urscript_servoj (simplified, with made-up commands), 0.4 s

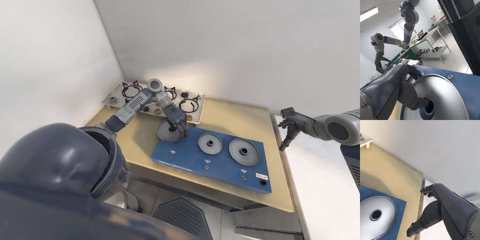R joints 46 67 -61 108 45 -97 41, 514 -198 208, 0 0 -100, 100 0 0, 96, tips 15 -12 123, 21 106 124, 4 106 125, -13 107 122, -28 104 102. L joints 63 56 -70 86 115 -103 -81, 377 189 135, -14 -36 -92, 32 87 -38, 52, tips 15 -12 124, 23 -79 125, 6 -79 126, -10 -43 56, -22 -41 51. Torso joints 634. Base. Head 28 50. Camera 102 37 610, 56 30 -77, 47 -88 0
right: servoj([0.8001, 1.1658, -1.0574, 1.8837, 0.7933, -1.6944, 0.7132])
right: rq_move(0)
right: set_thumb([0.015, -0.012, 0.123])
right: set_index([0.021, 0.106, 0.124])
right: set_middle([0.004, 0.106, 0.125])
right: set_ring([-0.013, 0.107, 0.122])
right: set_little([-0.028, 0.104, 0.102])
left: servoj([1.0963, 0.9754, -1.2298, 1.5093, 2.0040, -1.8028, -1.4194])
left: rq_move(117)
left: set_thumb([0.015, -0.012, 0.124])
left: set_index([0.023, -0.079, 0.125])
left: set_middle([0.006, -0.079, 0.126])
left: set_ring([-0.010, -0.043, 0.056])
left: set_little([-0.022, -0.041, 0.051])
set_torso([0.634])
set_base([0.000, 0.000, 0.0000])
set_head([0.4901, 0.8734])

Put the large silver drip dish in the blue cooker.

right: servoj([0.8008, 1.1656, -1.0571, 1.8861, 0.7935, -1.6954, 0.7140])
left: servoj([0.9867, 0.9959, -1.2588, 1.4282, 2.0065, -1.8211, -1.5104])
left: rq_move(157)
left: set_thumb([0.016, -0.031, 0.122])
left: set_index([0.023, -0.070, 0.124])
left: set_middle([0.006, -0.071, 0.124])
left: set_little([-0.021, -0.041, 0.051])
set_base([0.000, 0.000, 0.0001])
set_head([0.4871, 0.8729])
